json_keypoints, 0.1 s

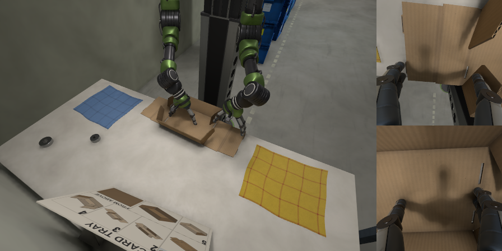R 435 79 16, 1 0 -100, 9 -100 0, 126, tips 0 -75 146, 12 74 147, -12 74 147. L 387 320 54, 0 0 -100, 5 -100 0, 126, tips 0 75 146, 12 -74 147, -12 -74 147. Base. Camera 947 469 693, -54 -37 -76, -55 83 -2
{"right": {"points": [433.6, 79.5, 136.3, 428.3, 151.9, 16.0, 441.4, 6.4, 16.6], "thumb": [0.0, -75.0, 145.7], "index": [11.5, 73.5, 146.8], "middle": [-11.5, 73.9, 146.7]}, "left": {"points": [386.5, 319.8, 174.1, 390.1, 246.9, 54.1, 383.4, 392.8, 54.1], "thumb": [0.0, 74.8, 145.7], "index": [11.5, -74.1, 146.6], "middle": [-11.5, -73.9, 146.8]}, "base": [0.0, 0.0, 0.000]}

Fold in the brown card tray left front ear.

{"right": {"points": [432.5, 77.9, 128.1, 427.3, 145.3, 7.8, 439.4, 9.6, 8.4], "thumb": [0.0, -70.8, 147.5], "index": [11.5, 71.1, 147.9], "middle": [-11.5, 65.3, 149.6]}, "left": {"points": [385.6, 303.0, 173.5, 389.3, 229.8, 53.7, 382.5, 375.6, 53.3], "thumb": [0.0, 75.4, 145.8], "index": [11.5, -74.2, 146.8], "middle": [-11.5, -73.4, 146.8]}}
